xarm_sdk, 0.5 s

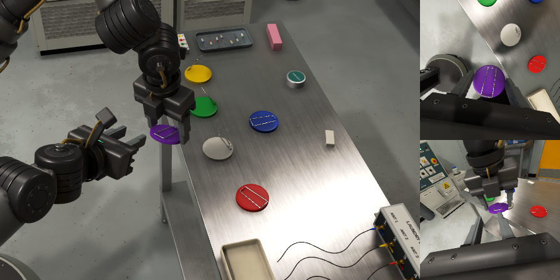R 472 277 186, -3 90 -43, 100 3 0, 33. L 494 373 136, 3 10 -99, 100 -6 3, 68. Camera 922 -295 948, -31 61 -73, 87 50 5
right.set_servo_cartesian([472.3, 277.1, 186.0, -179.7, -64.8, 91.4])
right.set_gripper_position(252)
left.set_servo_cartesian([494.0, 372.6, 135.6, 178.3, -5.7, 86.7])
left.set_gripper_position(527)

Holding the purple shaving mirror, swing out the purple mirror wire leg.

right.set_servo_cartesian([473.0, 278.8, 188.7, -180.0, -63.4, 91.7])
left.set_servo_cartesian([469.5, 356.5, 138.9, 180.1, -5.4, 91.9])
left.set_gripper_position(450)
